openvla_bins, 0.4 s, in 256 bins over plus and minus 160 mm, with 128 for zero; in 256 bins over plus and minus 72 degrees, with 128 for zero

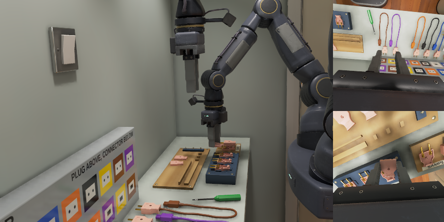R 172 111 1242, 5 98 18, 54 -18 82, 35. L 60 -57 799, 6 98 18, -25 19 -95, 30. Base. Camera 417, -5 -98 -18

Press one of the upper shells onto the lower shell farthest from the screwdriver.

148 136 111 126 101 123 58 128 128 128 128 128 128 69 128 128 128
